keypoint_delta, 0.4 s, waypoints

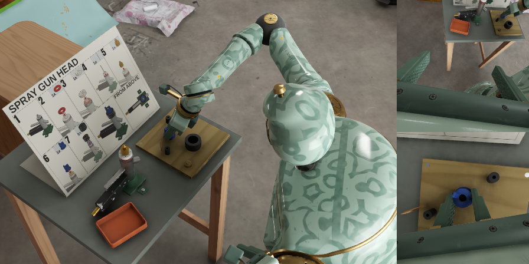R -80 1090 959, -42 90 13, 29 0 96, 29. L 40 809 382, -47 65 60, 79 1 62, 110. Base. Camera 1125, 0 75 66, 100 -1 0

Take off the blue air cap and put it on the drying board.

R500503500496500484505500516 L500500500 B500500500
